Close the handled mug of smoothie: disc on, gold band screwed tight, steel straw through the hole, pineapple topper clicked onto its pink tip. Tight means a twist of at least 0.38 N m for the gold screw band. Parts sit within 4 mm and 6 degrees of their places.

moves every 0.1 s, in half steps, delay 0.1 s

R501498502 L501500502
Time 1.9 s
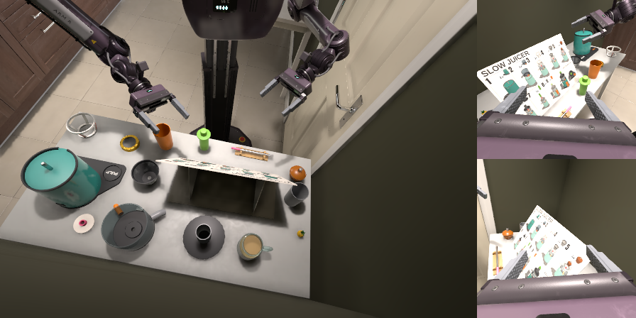C562 R469644352571524433440470426110e381564398 L547645379429543445447517583110e580618489

R495500497
R485502492501502502500
R469504480502508506500
R453510468505516511500
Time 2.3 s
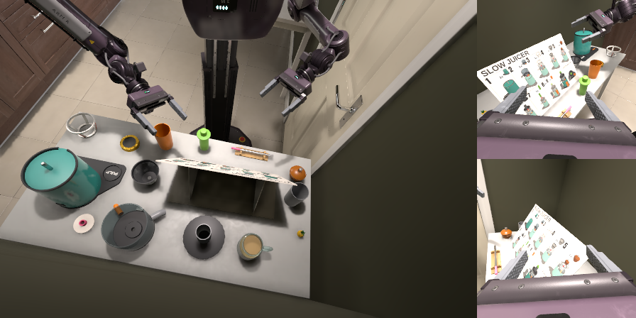C562 R466645350569525433440470426110e381563398 L547645379429543445447517583110e580618489

R447514461506522515500
R447516459507526519500
R445516462510528520500
R446518465510528520500
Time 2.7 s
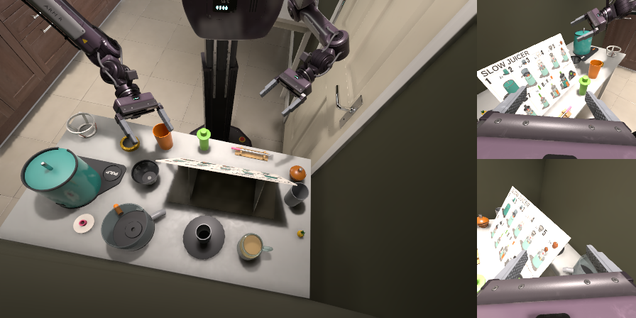C562 R454648341553537424431466436110e382559395 L547645379429543445447517583110e580618489

R444518470508528521500
R438516474508528521500
R433514476509526518500
R433512478507524517500
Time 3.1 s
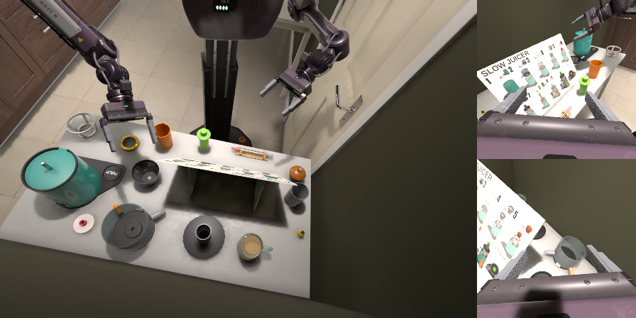C562 R443652335533547418426459447110e383555394 L547645379429543445447517583110e580618489

R445508482506518513500
R463504486504510505500
R481502493501504502500
R494498500
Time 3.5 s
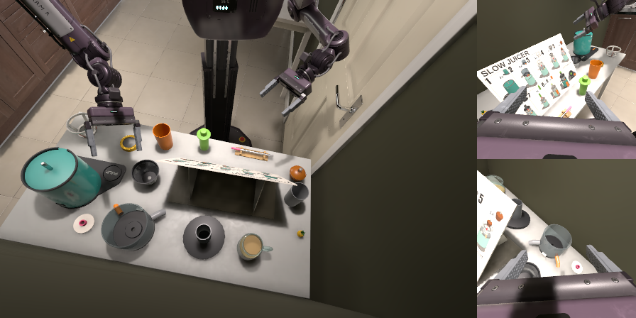C562 R430654330517553417423455455110e384551393 L547645379429543445447517583110e580618489

hold
R502498501
hold
hold
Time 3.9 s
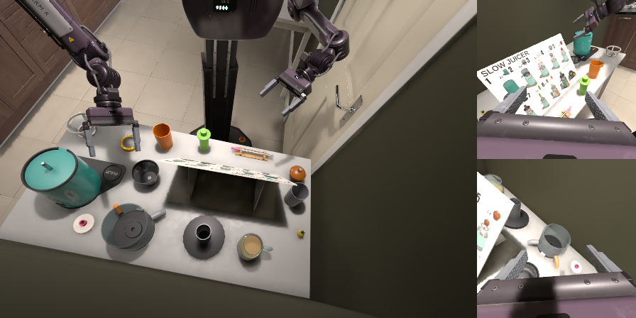C562 R429654329517553417423455456110e384551392 L547645379429543445447517583110e580618489

hold
R501498504
R504498505
R504498505
hold
R501498504
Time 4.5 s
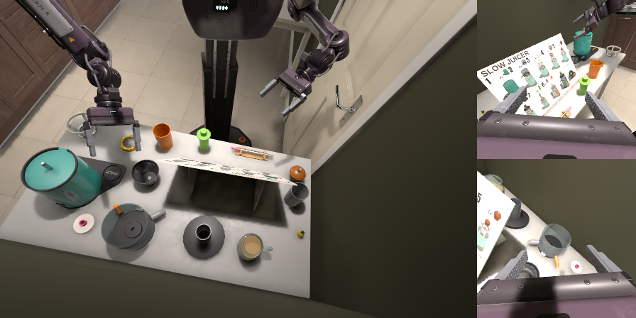C562 R430654330517553417423455455110e384551393 L547645379429543445447517583110e580618489

hold
B501499501
B508494508
B520486520
B531477532
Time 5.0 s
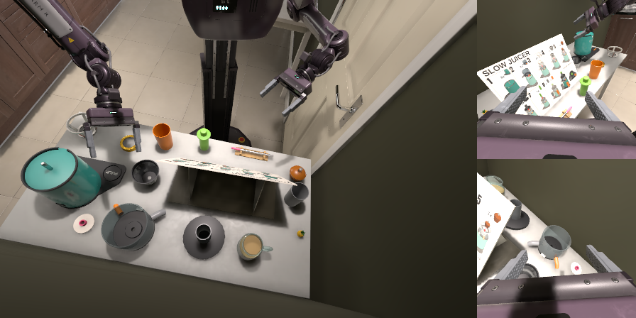C562 R431654327518553417424454454110e384551390 L547645379430543444445517582110e579618488

B539471540
B543469543
B542471542
B535475536
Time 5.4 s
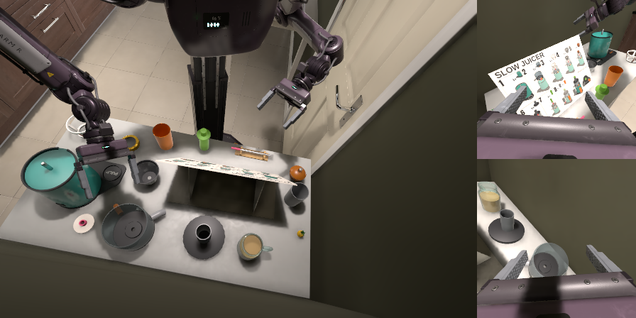C562 R436655297528553420430455445110e382551358 L545645363437544436435517574110e565618477

B524483525
B511492512
hold
hold
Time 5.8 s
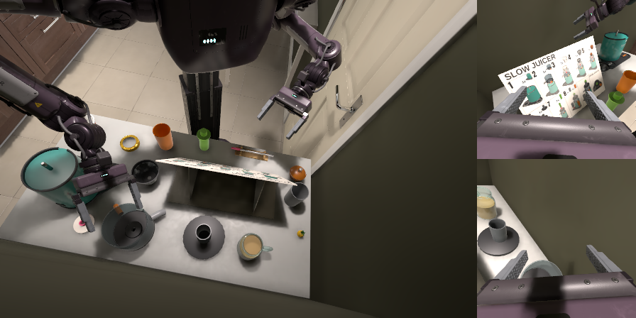C562 R441655283533553422433455441110e384551335 L546645355441544432431517570110e556617470

hold
hold
hold
hold
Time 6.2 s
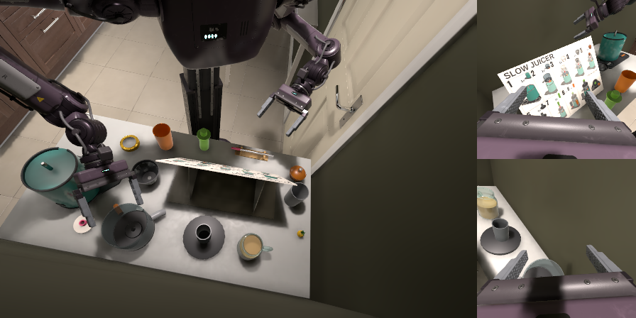C562 R441654285533553422433455441110e384551336 L546645357441543432431517570110e556618470

hold
hold
R502496506
hold
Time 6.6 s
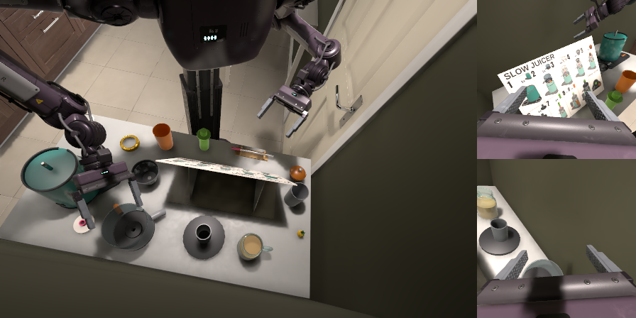C562 R441654284533553422433455441110e384551336 L546645356441543432431517570110e556618470

R494502500503504497500
R485508500507508496500
R473518499514518492500
R460530497523532485460
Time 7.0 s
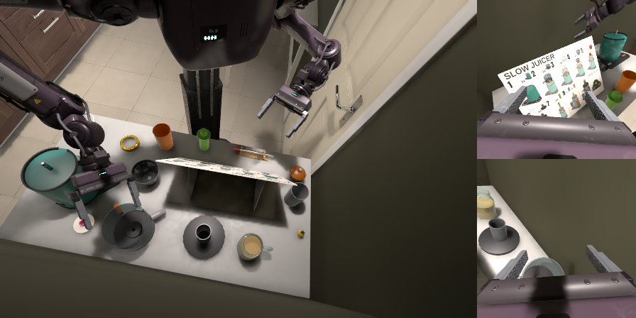C562 R439656284531556423429459442110e384550336 L546645356441544432431517570110e556618470

R451538495526546480460
R448540494527558480460
R449540496524564481500
R452538499519566480460
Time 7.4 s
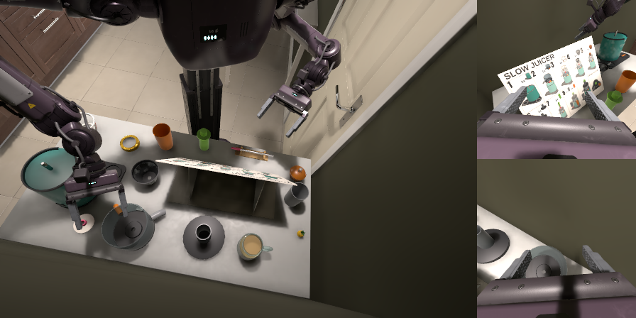C562 R428665282511567427407481468088e384550337 L546645356441543432431517570110e556618470

R454536505517566479469
R457532508513566480500
R461528509512564482500
R463526510512560482500
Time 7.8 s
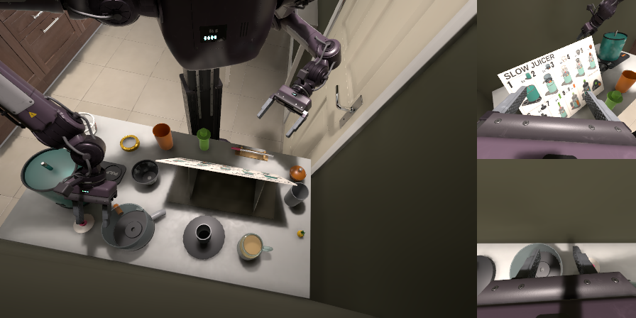C562 R417673282487575435401498517053e381555340 L546645356441544432431517570110e556618470

R468524511510556485500
R468524513511554487500
R468524513512556484500
R467526516513558486500
